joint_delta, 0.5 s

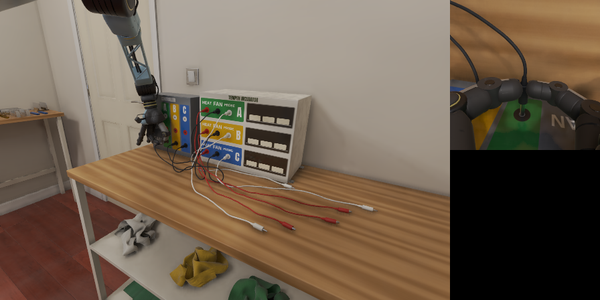R joints -36 92 5 39 -18 55 -42, 762 492 879, 5 -18 -98, 0 98 -18, 3, tips 0 -15 158, 30 123 159, 0 11 161, -30 118 163. Torso joints 836. Camera 39 -326 1222, 81 49 -33, 53 -85 3

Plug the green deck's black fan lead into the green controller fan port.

R476468454573466401548497t500521485i500504496m500466473r500500500
